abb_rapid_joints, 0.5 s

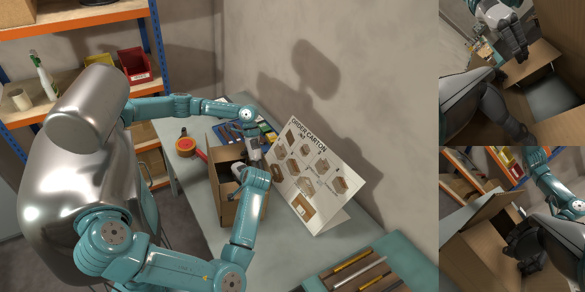R joints 56 20 -51 97 74 -71 -38, 461 17 995, 13 16 -98, -6 99 16, 10, tips 15 34 124, 21 59 125, 4 59 125. L joints 73 26 -66 69 96 -74 -49, 533 94 966, -7 2 -100, -7 100 2, 96, tips 16 30 113, 21 -122 113, 4 -123 114. Torso joints 348. Base. Camera 222 -570 1795, 19 69 -70, 96 -29 -2
T_ROB_R: MoveAbsJ [56.2,20.0,-50.7,97.2,74.4,-71.4,-38.2], vmax, fine, tool0;
T_ROB_R: g_MoveTo 9.7;
T_ROB_R: Set_thumb [15.1,34.1,124.3];
T_ROB_R: Set_index [20.7,58.6,125.1];
T_ROB_R: Set_middle [4.2,59.0,125.4];
T_ROB_L: MoveAbsJ [72.9,25.8,-66.1,69.5,95.7,-73.6,-49.2], vmax, fine, tool0;
T_ROB_L: g_MoveTo 96.0;
T_ROB_L: Set_thumb [16.3,29.7,113.3];
T_ROB_L: Set_index [21.2,-121.8,113.5];
T_ROB_L: Set_middle [4.0,-123.1,114.3];
Set_torso [347.8];
Set_base [0.0,0.0,0.0];

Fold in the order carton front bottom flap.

T_ROB_R: MoveAbsJ [62.9,19.6,-49.4,112.7,67.9,-79.0,-14.2], vmax, fine, tool0;
T_ROB_R: g_MoveTo 18.1;
T_ROB_R: Set_thumb [15.1,28.5,124.3];
T_ROB_R: Set_index [20.7,65.1,125.1];
T_ROB_R: Set_middle [4.2,65.0,125.4];
T_ROB_L: MoveAbsJ [72.7,25.8,-66.0,69.1,95.9,-73.6,-49.6], vmax, fine, tool0;
T_ROB_L: Set_thumb [15.5,28.6,113.7];
T_ROB_L: Set_index [21.1,-121.4,114.1];
T_ROB_L: Set_middle [3.9,-122.1,114.8];
